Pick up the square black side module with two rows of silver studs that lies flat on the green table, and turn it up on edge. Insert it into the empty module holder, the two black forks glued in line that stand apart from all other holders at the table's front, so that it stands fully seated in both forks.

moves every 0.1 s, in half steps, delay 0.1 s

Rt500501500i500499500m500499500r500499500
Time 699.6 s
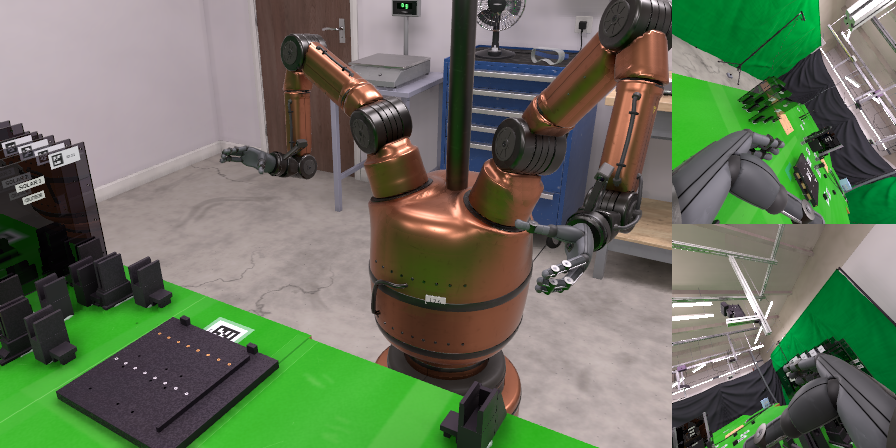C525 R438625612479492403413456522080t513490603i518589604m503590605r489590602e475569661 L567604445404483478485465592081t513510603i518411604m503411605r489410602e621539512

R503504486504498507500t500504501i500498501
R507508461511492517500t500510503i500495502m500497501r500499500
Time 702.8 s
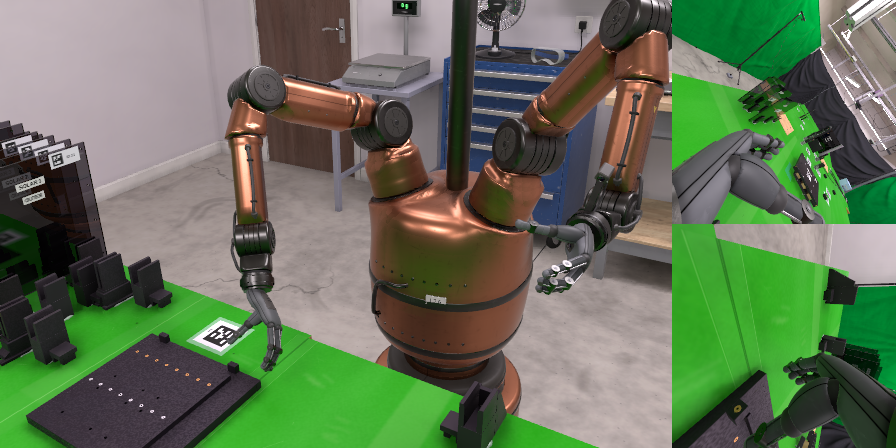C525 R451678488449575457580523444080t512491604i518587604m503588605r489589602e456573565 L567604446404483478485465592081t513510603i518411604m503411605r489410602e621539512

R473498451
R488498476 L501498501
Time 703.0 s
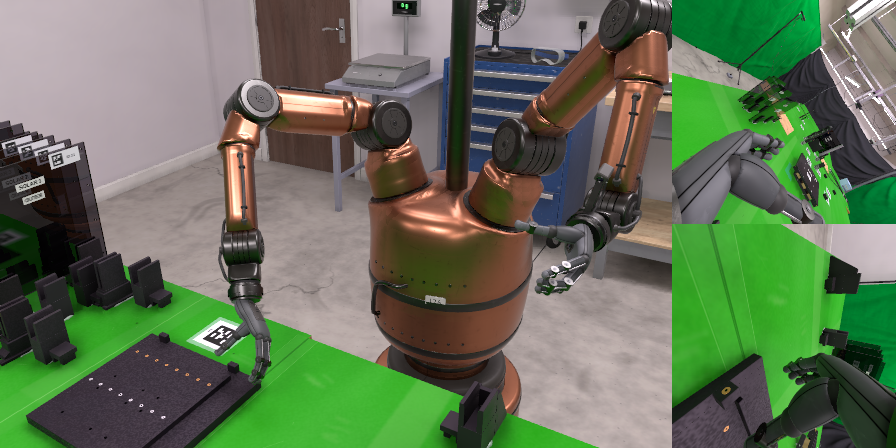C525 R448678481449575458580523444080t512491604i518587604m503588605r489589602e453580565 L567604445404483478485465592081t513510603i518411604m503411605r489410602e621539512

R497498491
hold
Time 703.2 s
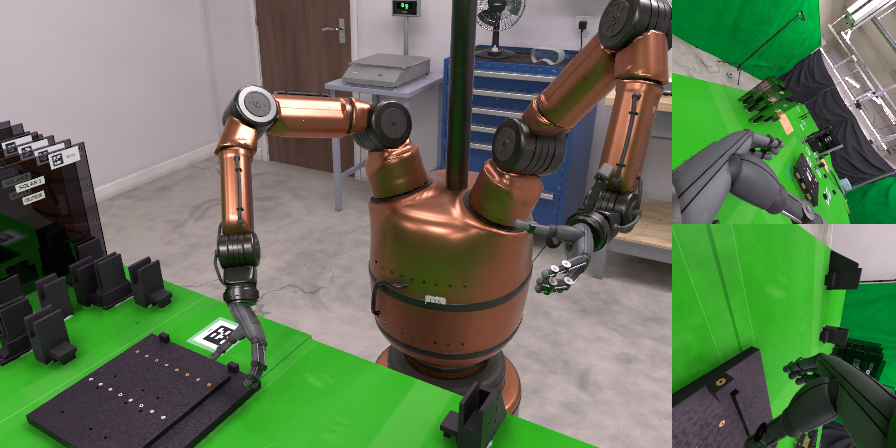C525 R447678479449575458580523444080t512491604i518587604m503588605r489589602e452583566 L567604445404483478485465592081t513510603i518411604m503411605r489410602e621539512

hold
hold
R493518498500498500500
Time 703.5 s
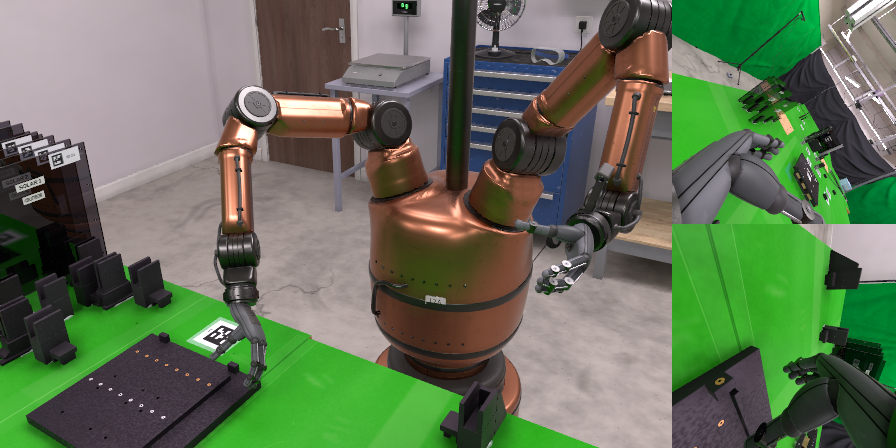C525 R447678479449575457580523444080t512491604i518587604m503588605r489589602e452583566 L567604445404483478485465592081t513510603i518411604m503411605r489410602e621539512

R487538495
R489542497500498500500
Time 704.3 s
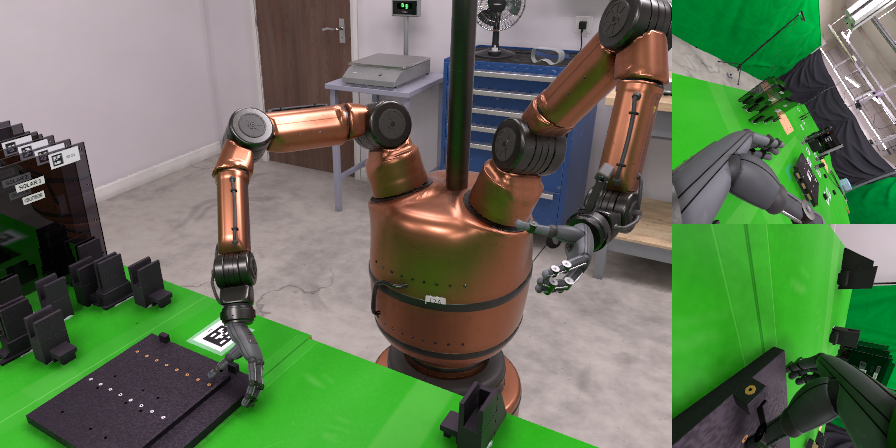C525 R445687478449575457581523445080t512491604i518587604m503588605r489589602e449595566 L567604445404483478485465592081t513510603i518411604m503411605r489410602e621539512

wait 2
R500502500t500512501i500485501m500488500r500488500
R500504500
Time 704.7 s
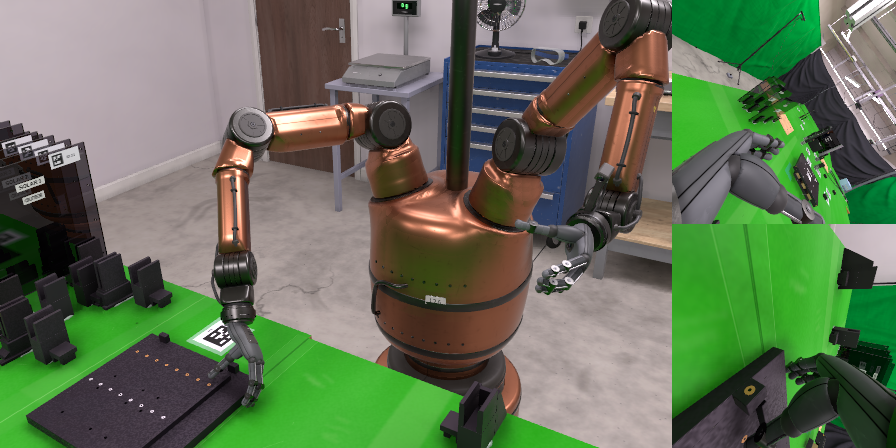C525 R445687478449575457581523445080t512491604i518587604m503588605r489589602e449595566 L567604445404483478485465592081t513510603i518411604m503411605r489410602e621539512

R500506500t500512500i500487500m500488500r500489500
R500508500t500509500i500489500m500488500r500489500
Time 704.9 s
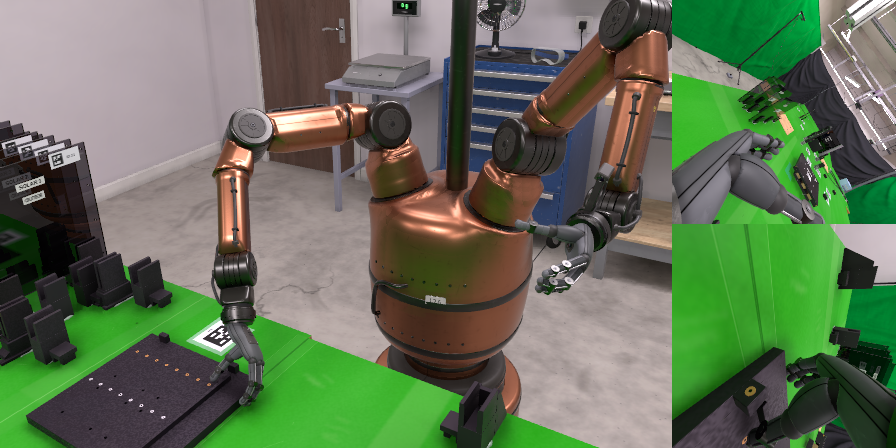C525 R445688478450575457581523445065t513500605i518576606m503579605r490580602e449595566 L567604445404483478485465592081t513510603i518411604m503411605r489410602e621539512

R499510501t500511500i500501500m500488500r500488500
R499498501t500500499m500488500r500488500
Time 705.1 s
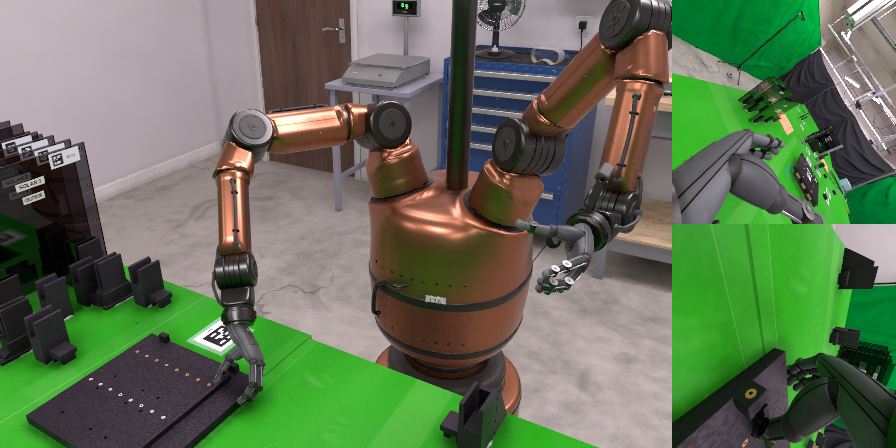C525 R445688478450575456581522445056t513504605i517573605m503573605r490574602e449596566 L567604445404483478485465592081t513510603i518411604m503411605r489410602e621539512

Rt501502500i501499500m500501500r500496500
Rt500504500i501495500m500500499
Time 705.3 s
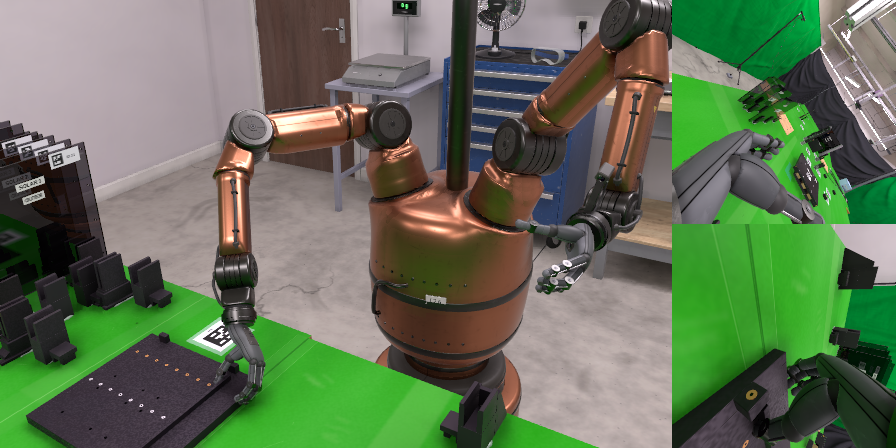C525 R445688478450575456581522445054t512505605i517573605m503570606r490566602e449596566 L567604445404483478485465592081t513510603i518411604m503411605r489410602e621539512

hold
Rt500506500i500497500m500499499
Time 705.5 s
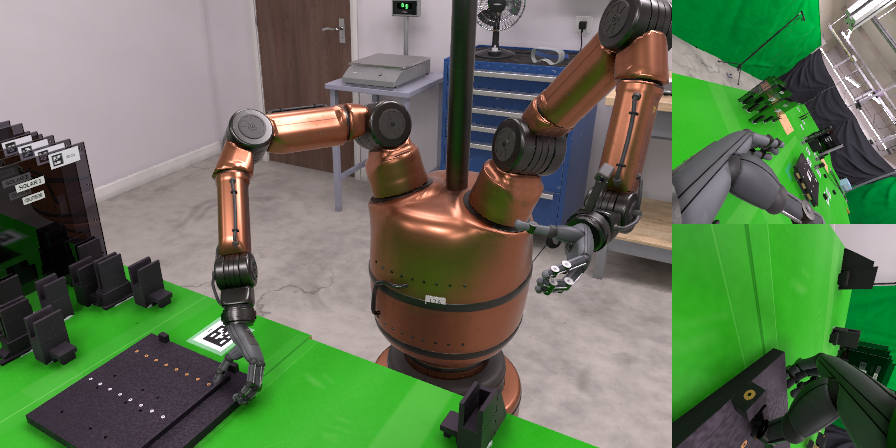C525 R445688478450575457581522445055t513503604i517572605m503571606r490565602e449596566 L567604445404483478485465592081t513510603i518411604m503411605r489410602e621539512

R500500500m500498500
R499500501t500514500i500492500m500496500
Rt501527497i500485499m500492499
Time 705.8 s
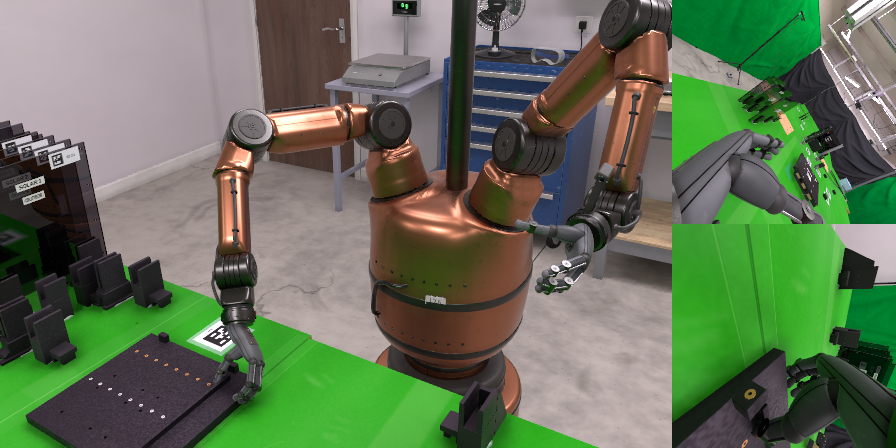C525 R445688478450575457581522445054t513504604i517572605m503571605r489566602e449596566 L567604445404483478485465592081t513510603i518411604m503411605r489410602e621539512

Rt502537492i500478497m500488498
hold
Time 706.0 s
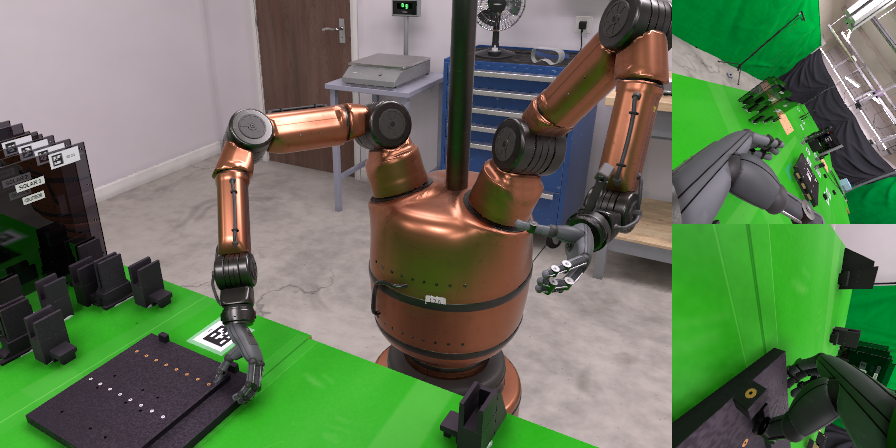C525 R445688478450575457581522445052t513507605i517572605m503571605r489566602e449596566 L567604445404483478485465592081t513510603i518411604m503411605r489410602e621539512

Rt502536491i500477496m501487497r500499500
hold
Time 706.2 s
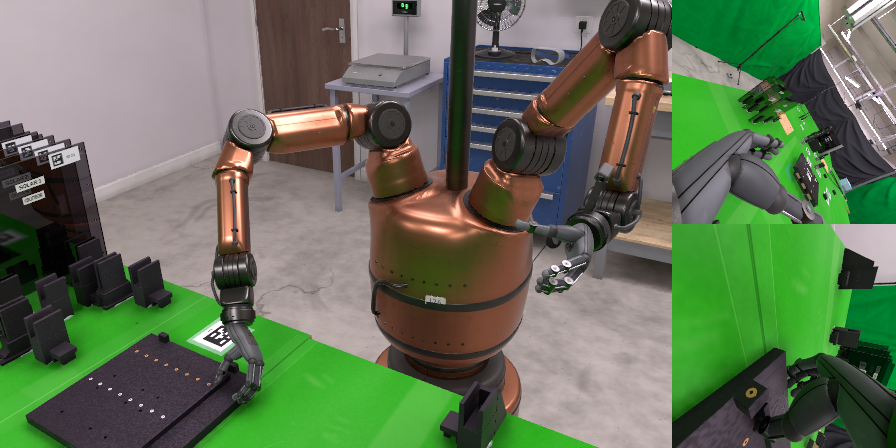C525 R445688478450575456581522445051t513507605i517572605m503571605r489566602e449596567 L567604445404483478485465592081t513510603i518411604m503411605r489410602e621539512

hold
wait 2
R515500516
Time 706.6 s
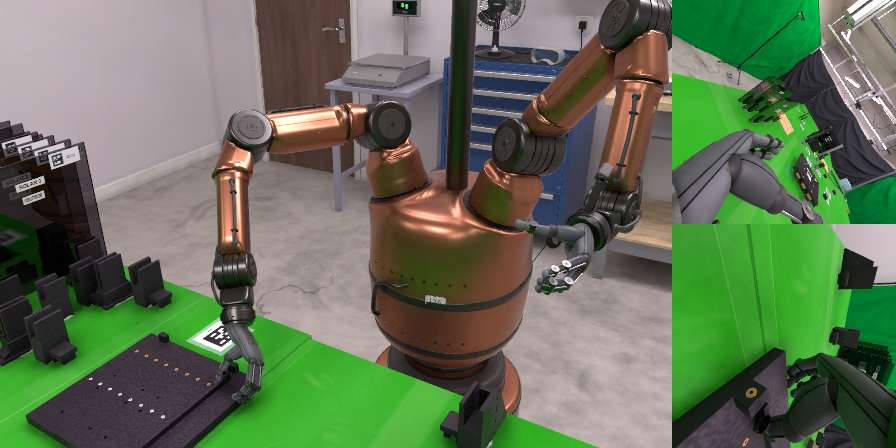C525 R445688478450575456581522445051t513507605i517571605m504570605r490565602e449596567 L567604445404483478485465592081t513510603i518411604m503411605r489410602e621539512

R531500534500502500500
R548500554501504501500
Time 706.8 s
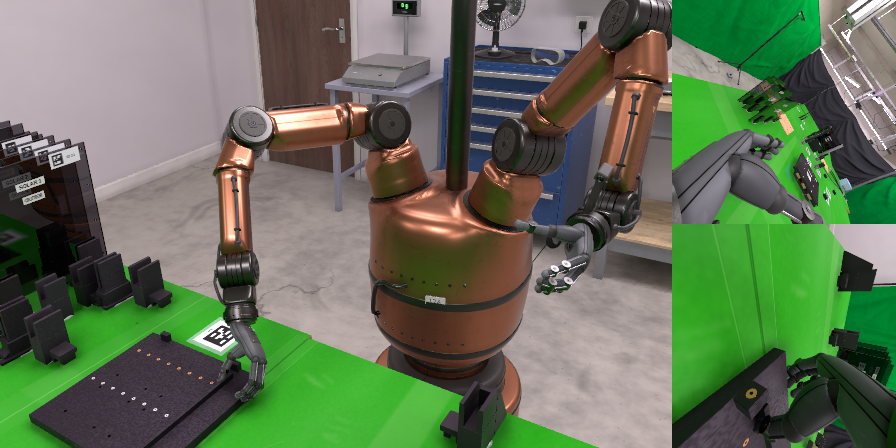C525 R447688480450575456581522445051t513507605i517571605m504571605r490565602e449594566 L567604445404483478485465592081t513510603i518411604m503411605r489410602e621539512

R560500570501508501500
R567500575501512501500
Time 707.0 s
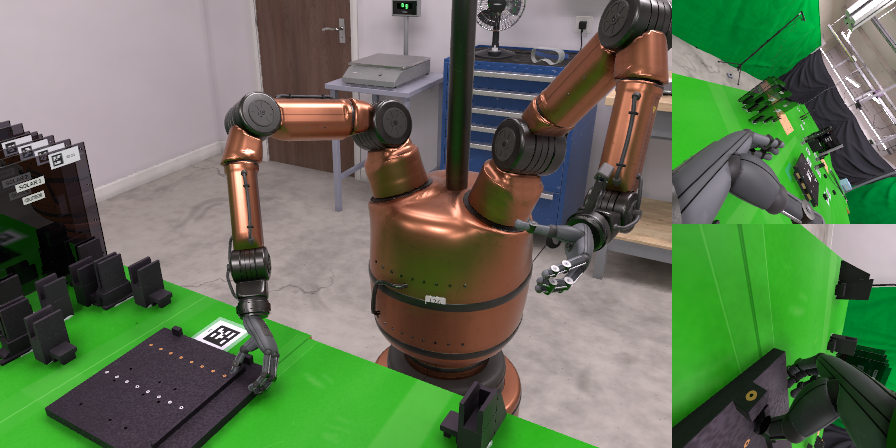C525 R453688486450575457580521444051t512507605i517571605m504571605r490565602e454585561 L567604445404483478485465592081t513510603i518411604m503411605r489410602e621539512

R568500570503514503500e552450459
R576502564503516503500
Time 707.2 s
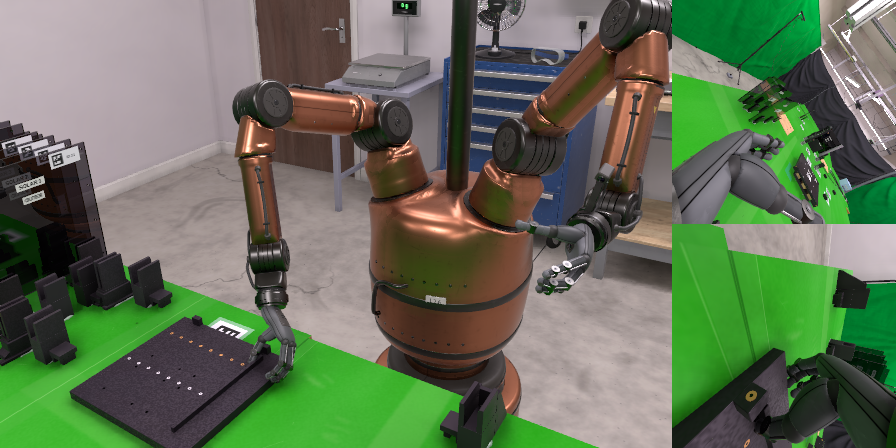C525 R460688494448575459578521441051t512507605i518571605m504571605r490565602e460577556 L567604445404483478485465592081t513510603i518411604m503411605r489410602e621539512

R584502555501518501500
R595502540501522501500
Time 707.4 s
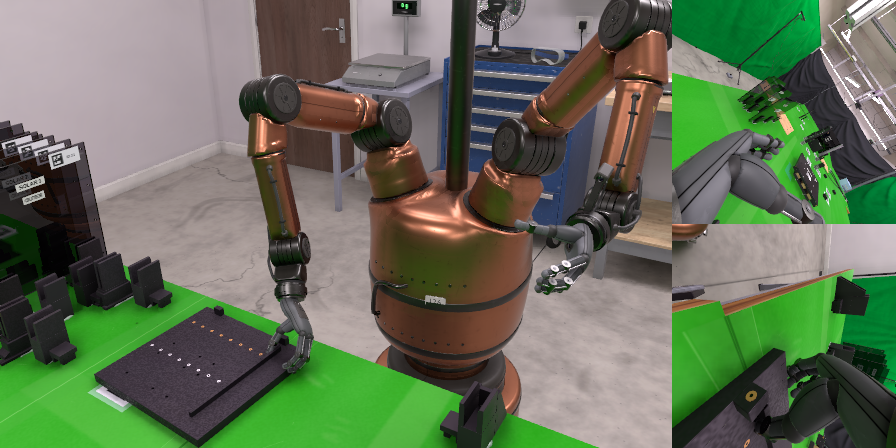C525 R468688501446575462574521436051t512507605i517571605m504571605r490565602e464574553 L567604445404483478485465592081t513510603i518411604m503411605r489410602e621539512

R600502525503528503500
R599502501503532503500
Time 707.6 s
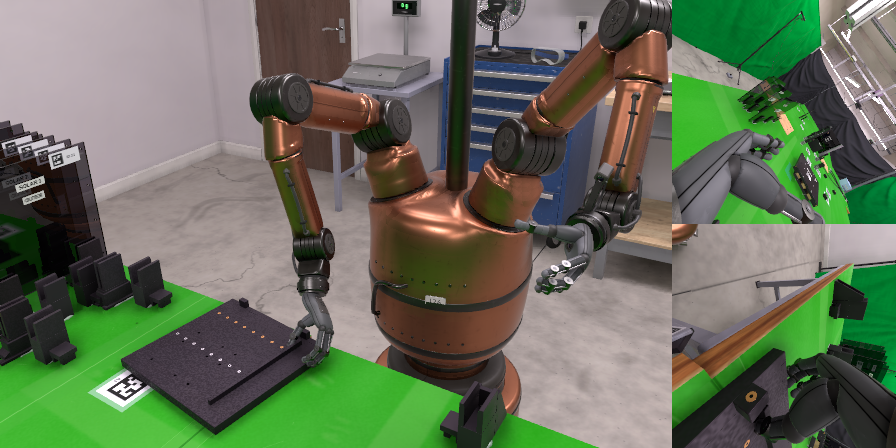C525 R478688505443575467568521430051t512507605i517571605m504571605r490565602e470572547 L567604445404483478485465592081t513510603i518411604m503411605r489410602e621539512

R594502481503536500500
R585502462503540500500
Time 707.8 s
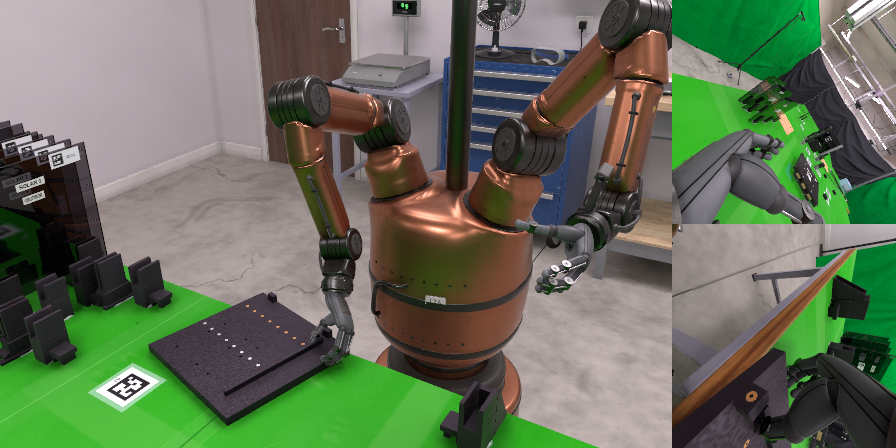C525 R488688504439575474559521422051t512507605i517571605m504570605r490565602e480572540 L567604445404483478485465592081t513510603i518411604m503411605r489410602e621539512

R573502449503540500500e592508455
R560502439503540500500
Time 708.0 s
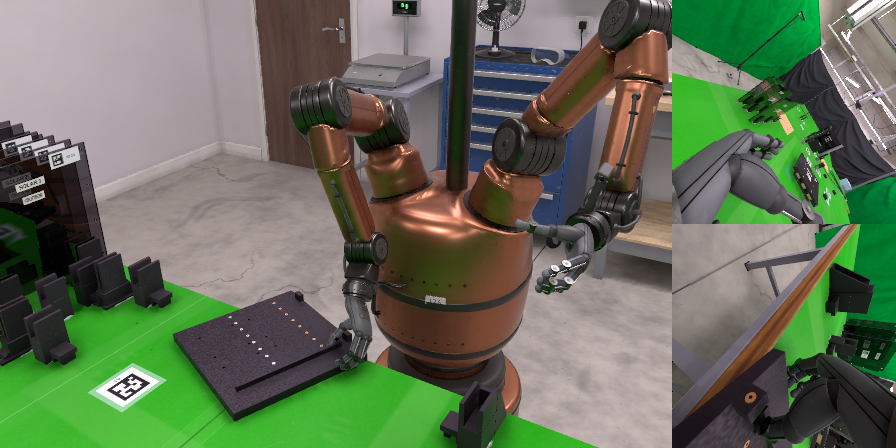C525 R496688500436575484547522414051t512507605i517571605m504570605r490565602e490573534 L567604445404483478485465592081t513510603i518411604m503411605r489410602e621539513

R551502434501538499500
R540502438501534499500
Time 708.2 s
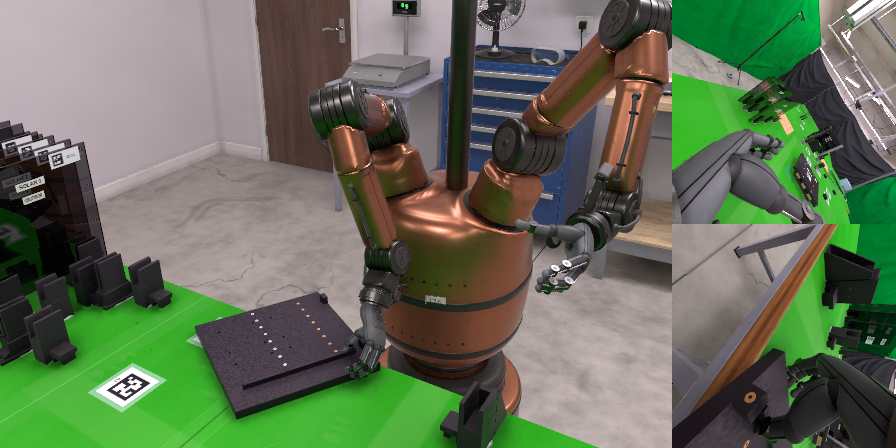C525 R500688494434575493534522409051t512506605i517571605m504570605r490565602e498574530 L567604445404483478485465592081t513510603i518411604m503411605r489410602e621539512

R530502444501528499500
R521502458501520499500t504537491m500488498
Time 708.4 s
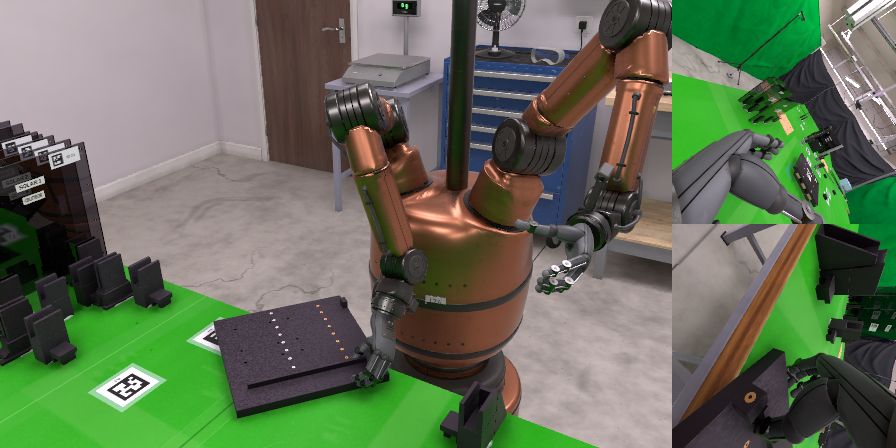C525 R504688487433575501523522405051t512506604i517571605m504570605r490565602e506575528 L567604445404483478485465592081t513510603i518411604m503411605r489410602e621539512

R514502471501516499500
R508502482
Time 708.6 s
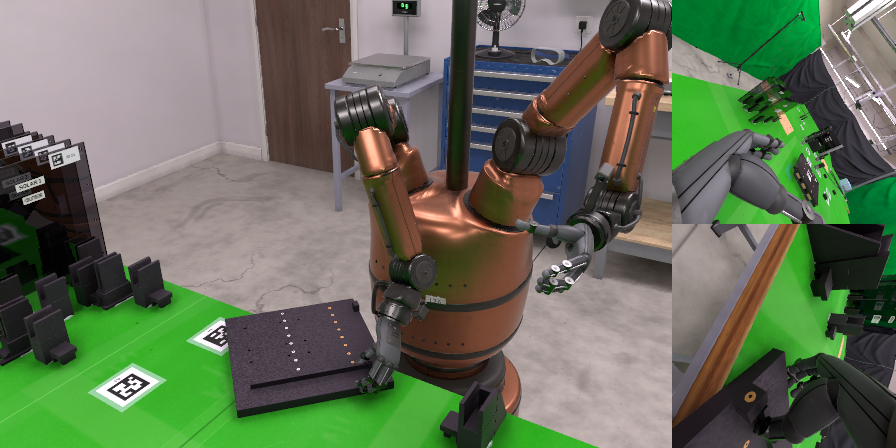C525 R505688484434575505517522404051t512506605i517571605m503570605r490565602e509576527 L567604445404483478485465592081t513510603i518411604m503411605r489410602e621539512

hold
hold
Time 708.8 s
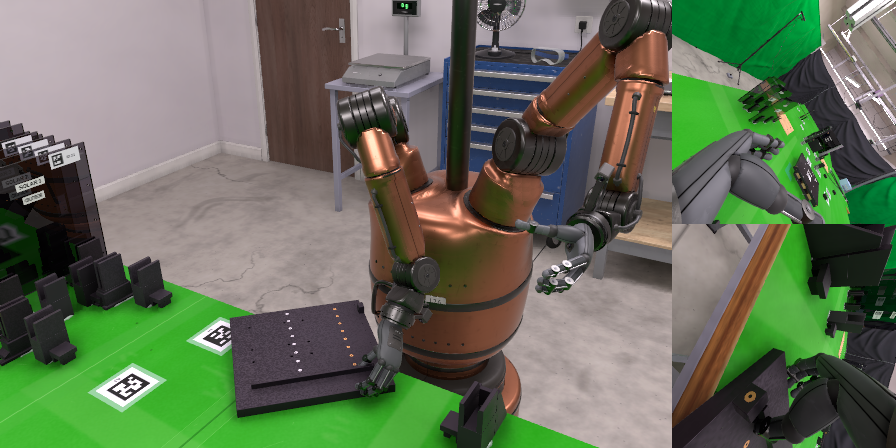C525 R506688482434575507514522403051t512506605i517571605m503570605r490565602e511577527 L567604445404483478485465592081t513510603i518411604m503411605r489410602e621539512

hold
R504500499 L500498500
Re499504501 Le498502507
Re498504504 Le497506514
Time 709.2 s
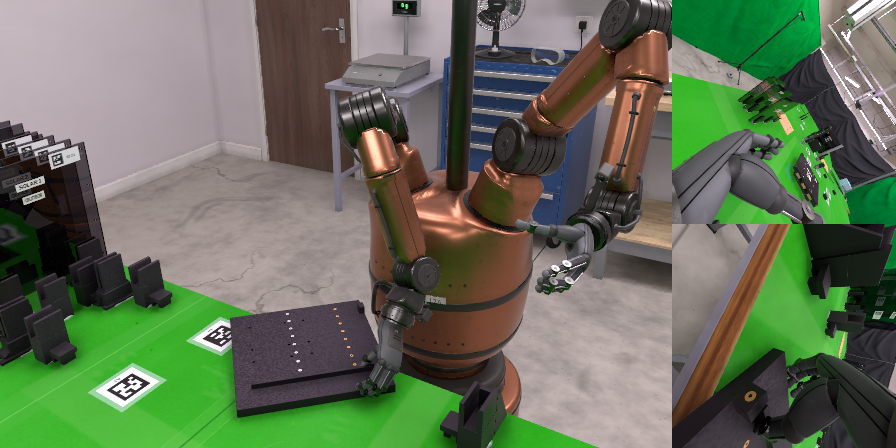C525 R506688483434575507514522403051t512507605i517571605m503570605r490565602e511577526 L567604445404483478485465592081t513510603i518411604m503411605r489410602e621539513

Re498504507 Le495508521
Re498504510 Le495512527
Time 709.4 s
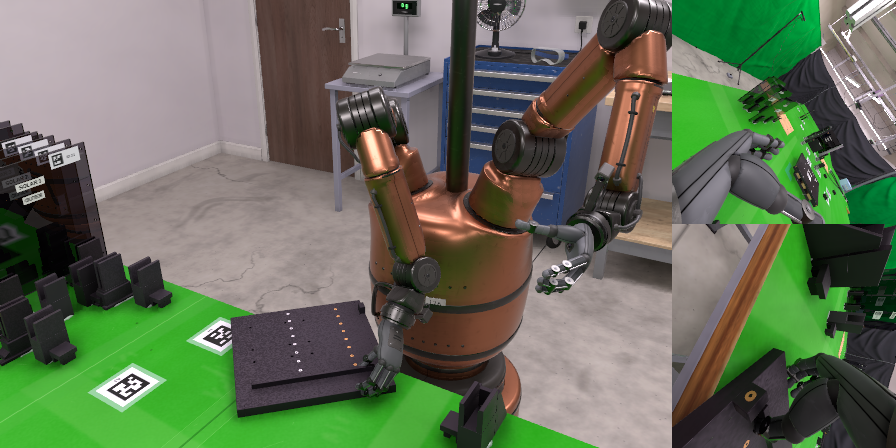C525 R506688482434575507514522403051t512507605i517571605m503570605r490565602e510577527 L567604445404483478485465592081t513510603i518411604m503411605r489410602e620539514

Re500506511 Le495514532
Re499506514 L500498500e492518535
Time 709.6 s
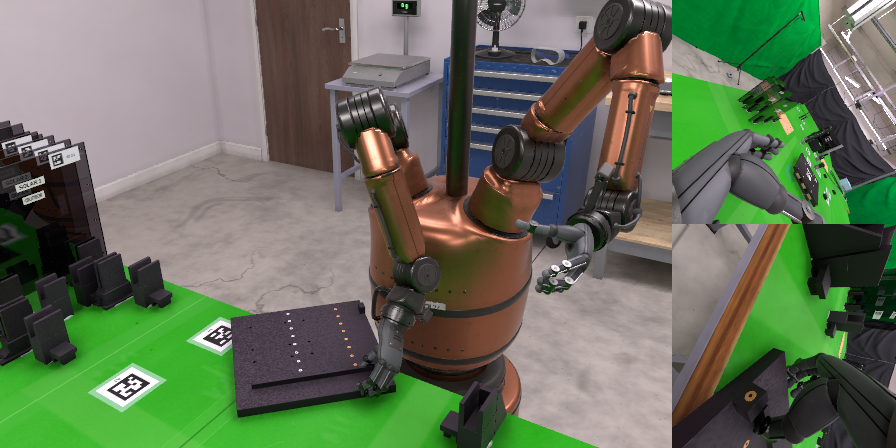C525 R506688482434575507514522403051t512507604i517571605m503570605r490565602e510577528 L567604445404483478485465592081t513510603i518411604m503411605r489410602e620541516

Re501506516 Le492518535
Re501508516 Le493520534
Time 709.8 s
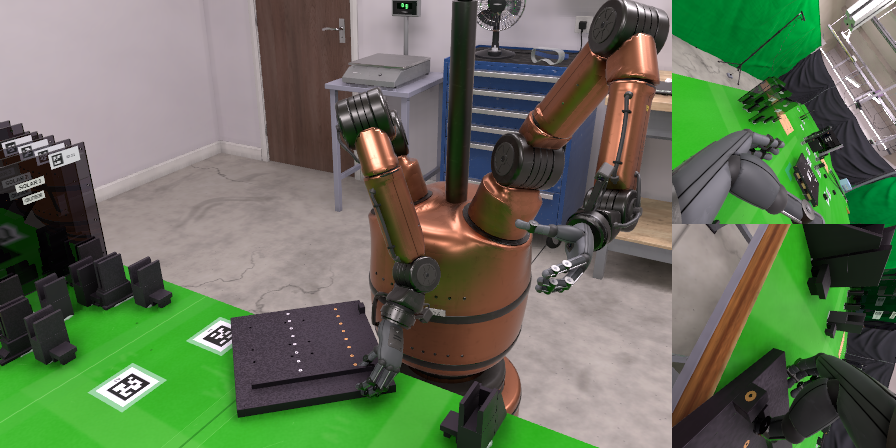C525 R506688482434575507514522403051t512507604i517571605m503570605r490565602e510578530 L567604445404483478485465592081t513510603i518411604m503411605r489410602e619543520

Re499508514 Le495520532
Re499508514 Le493520528
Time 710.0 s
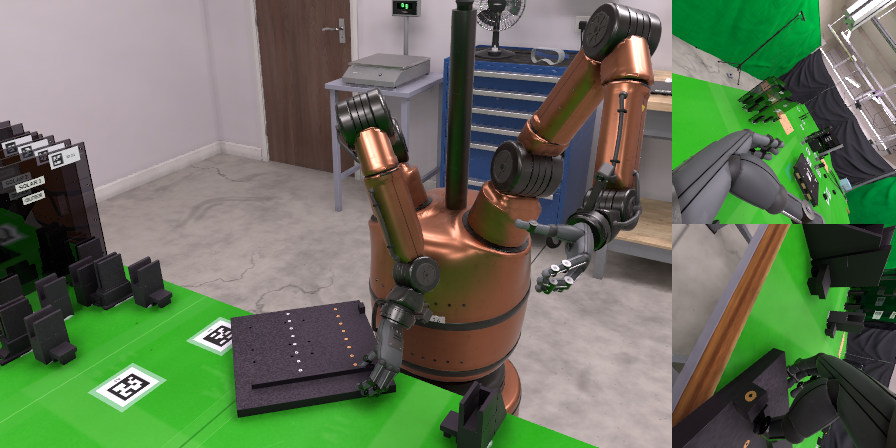C525 R506688482434575507514522403051t512507604i517571605m503570605r490565602e510579531 L567604445404483478485465592081t513510603i518411604m503411605r489410602e618545524

Re501508510 Le495516524
Re501506507 L500500500e497514517
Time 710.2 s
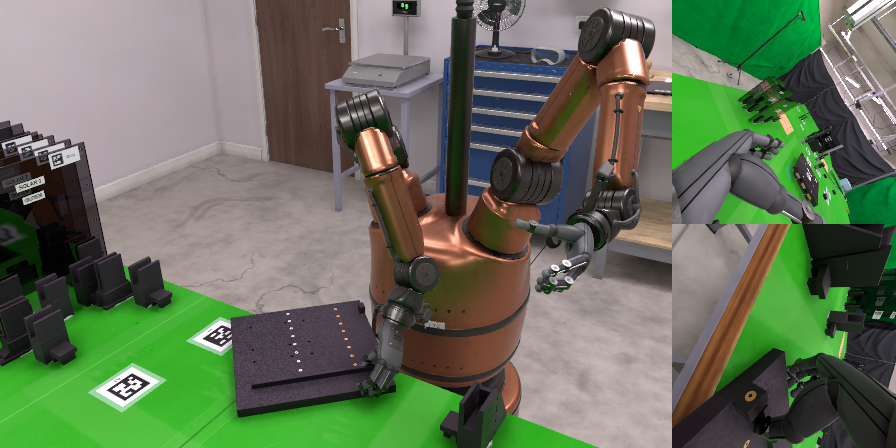C525 R506688482434575507514522403051t512507605i517571605m503570605r490565602e510580533 L567604445404483478485465592081t513510603i518411604m503411605r489410602e617547527

Le498508510
hold
